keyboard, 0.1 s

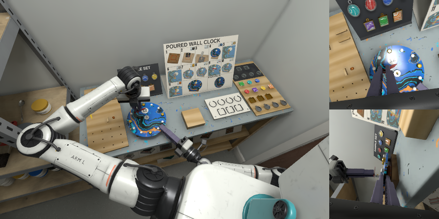R 16 702 328, -72 0 69, 0 100 0, 6. L -106 643 402, -1 99 15, 100 0 9, 10. Base. Camera 744, 3 85 53, 100 -4 0

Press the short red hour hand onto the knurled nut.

R> x6 L> d11 s5 e3 x10
